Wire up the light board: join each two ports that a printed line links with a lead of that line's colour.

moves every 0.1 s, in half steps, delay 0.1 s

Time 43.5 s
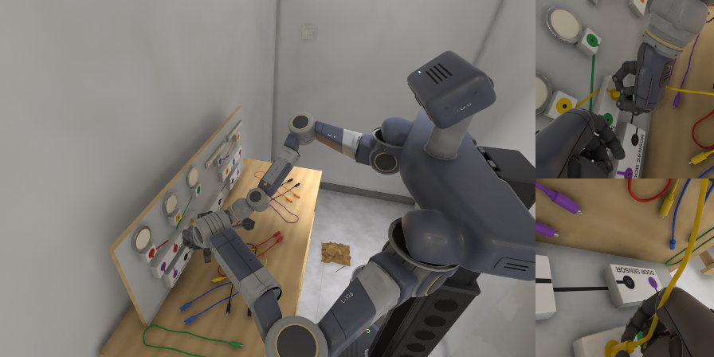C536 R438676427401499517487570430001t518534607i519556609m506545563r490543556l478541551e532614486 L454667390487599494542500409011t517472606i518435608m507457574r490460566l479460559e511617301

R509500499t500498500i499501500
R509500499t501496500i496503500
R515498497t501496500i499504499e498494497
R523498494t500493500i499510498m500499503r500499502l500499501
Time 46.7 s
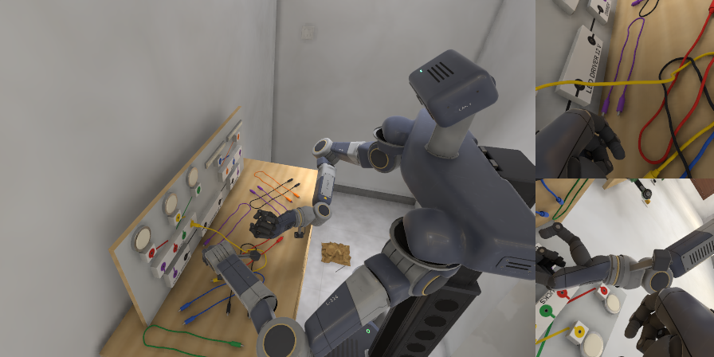C536 R487660419405481526473500404010t517529606i518565608m506543574r490540566l479539560e561648503 L460704402486599497522500402011t517472606i518435608m507457574r490460566l479460559e509638312

L491506497500494500500
L487508495500490500500
L484510494500488500500
L484522494500490500500
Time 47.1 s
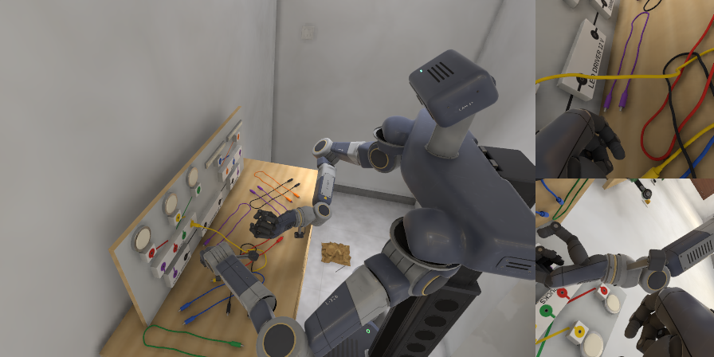C536 R487660419405481526473500404010t517529606i518565608m506543574r490540566l479539560e561648503 L458706402487599496526500403011t517472606i518435608m507457574r490460566l479460559e509639313

L487534495500492500500
L492538496501494502500
L499540498e502516510
L502534499
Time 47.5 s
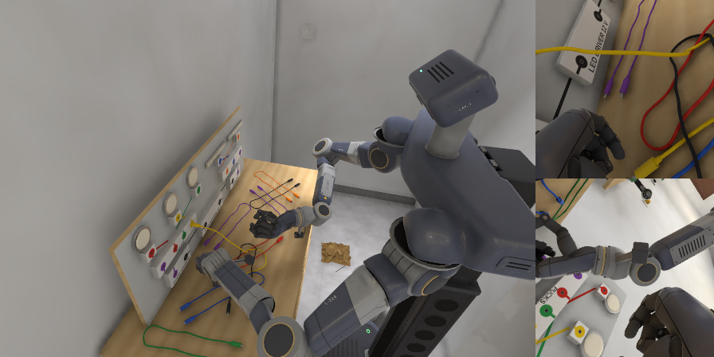C536 R487660419405481526473500404010t517529606i518565608m506543574r490540566l479539560e561648503 L455712401487599496532500405011t517472606i518435608m507457574r490460566l479460559e510643315

L502526499500500500500t500496500i500504500
L502518499i500505500
L503510501t500496500i500505500
Lt500497500i500505500
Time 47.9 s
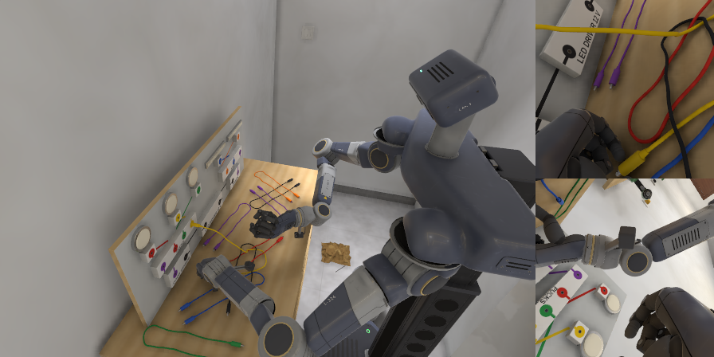C536 R487660419405481526473500404010t517529606i518565608m506543574r490540566l479539560e561648503 L455719401487599496532500405007t517469606i518438608m507457574r490460566l479460559e510645316

Li500505500
Lt500497500i500505500
Lt501499500i500500501
Lt501497498i501504498m500500499r500500499
